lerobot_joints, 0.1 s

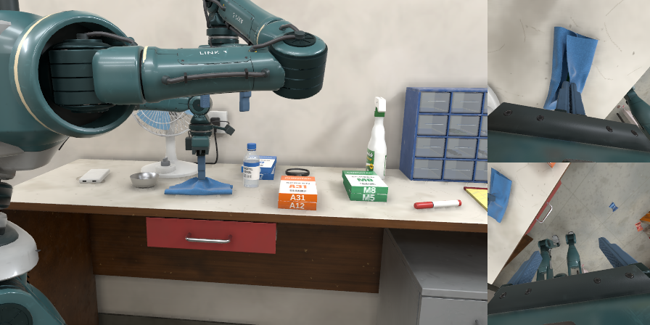R joints 92 43 -63 114 -76 115 -105, 380 -172 395, 0 0 -100, 0 -100 0, 110. L joints 77 20 -85 70 79 -86 6, 547 99 159, -1 0 -100, -69 -72 1, 2. Torso joints 375. Base. Camera -247 -827 469, 71 67 -22, 69 -72 1
{"right_j1.pos": 92.0, "right_j2.pos": 43.0, "right_j3.pos": -63.4, "right_j4.pos": 114.1, "right_j5.pos": -76.4, "right_j6.pos": 114.7, "right_j7.pos": -105.5, "right_grip.pos": 100, "left_j1.pos": 77.1, "left_j2.pos": 20.0, "left_j3.pos": -85.3, "left_j4.pos": 70.1, "left_j5.pos": 78.9, "left_j6.pos": -86.2, "left_j7.pos": 6.2, "left_grip.pos": 2, "t1.pos": 375.0, "forward.pos": 0.0, "left.pos": 0.0, "turn_left.pos": 0.0}

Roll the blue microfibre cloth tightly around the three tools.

{"right_j1.pos": 92.0, "right_j2.pos": 42.9, "right_j3.pos": -63.4, "right_j4.pos": 114.1, "right_j5.pos": -76.4, "right_j6.pos": 114.7, "right_j7.pos": -105.5, "right_grip.pos": 100, "left_j1.pos": 77.5, "left_j2.pos": 20.2, "left_j3.pos": -84.2, "left_j4.pos": 67.9, "left_j5.pos": 80.5, "left_j6.pos": -86.7, "left_j7.pos": 3.4, "left_grip.pos": 3, "t1.pos": 375.0, "forward.pos": 0.1, "left.pos": -0.2, "turn_left.pos": 0.0}
